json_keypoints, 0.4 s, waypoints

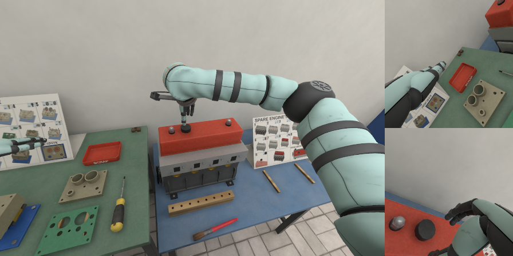R 563 -120 1106, 0 0 -100, 87 -50 0, 56, tips 13 5 104, 20 74 106, 6 73 105. L 438 326 1106, -1 0 -100, -98 21 1, 25, tips 46 -87 63, 22 -120 81, 4 -129 86. Base. Head -14 33. Camera 129 -20 1415, 75 -21 -62, -25 -97 2
{"right": {"points": [562.4, -119.6, 1226.1, 529.8, -100.6, 1106.0, 596.0, -138.6, 1106.3], "thumb": [12.6, 4.7, 104.0], "index": [20.3, 74.1, 105.7], "middle": [5.7, 73.2, 105.1]}, "left": {"points": [438.6, 325.3, 1226.3, 416.0, 330.5, 1106.4, 459.7, 321.1, 1106.1], "thumb": [46.4, -87.1, 62.7], "index": [22.5, -120.1, 81.3], "middle": [3.7, -128.8, 86.0]}, "base": [0.0, 0.0, 0.000], "head": [-0.251, 0.583]}

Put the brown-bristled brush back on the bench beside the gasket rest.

{"right": {"points": [561.8, -118.2, 1226.5, 529.2, -99.1, 1106.4, 595.5, -137.2, 1106.6], "thumb": [12.7, 4.2, 104.0], "index": [20.2, 74.3, 105.7], "middle": [5.8, 73.2, 105.1]}, "left": {"points": [437.7, 327.1, 1226.1, 415.3, 332.1, 1106.2, 458.7, 322.8, 1105.9], "thumb": [46.5, -87.0, 62.8]}, "base": [1.2, -20.2, 0.002], "head": [-0.250, 0.584]}
